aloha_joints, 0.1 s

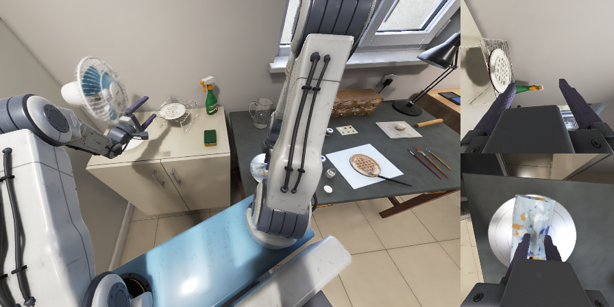R joints 41 28 139 0 13 -107, 498 -373 847, 0 0 -100, 92 -40 0, 26. L joints -2 56 94 132 69 -69, 917 -3 1009, 70 -71 0, 0 0 100, 80. Torso joints 693. Camera 227 -36 1428, 55 -30 -78, -48 -88 0
[-0.031, 0.981, 1.647, 2.311, 1.205, -1.196, 1.00, 0.711, 0.491, 2.419, -0.005, 0.232, -1.868, 0.32, 0.693]

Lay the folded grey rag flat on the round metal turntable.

[-0.031, 0.981, 1.647, 2.310, 1.205, -1.196, 1.00, 0.705, 0.376, 2.417, -0.003, 0.350, -1.864, 0.72, 0.693]
